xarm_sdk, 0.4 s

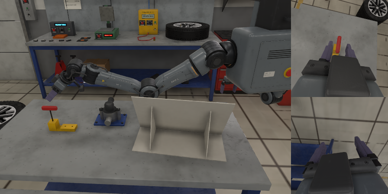R 527 -170 794, 9 1 -100, 0 -100 -1, 94. L 168 1012 1062, 17 68 -71, 97 -23 1, 44. Base. Camera -866 709 1554, 87 -14 -47, -17 -98 -2
right.set_servo_cartesian([527.0, -170.0, 794.0, -179.2, -5.3, 0.0])
right.set_gripper_position(850)
left.set_servo_cartesian([167.7, 1012.1, 1062.3, 179.5, -44.8, 76.8])
left.set_gripper_position(395)
base.move(0.0, 0.0, 0.0)

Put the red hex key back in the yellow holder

finish()
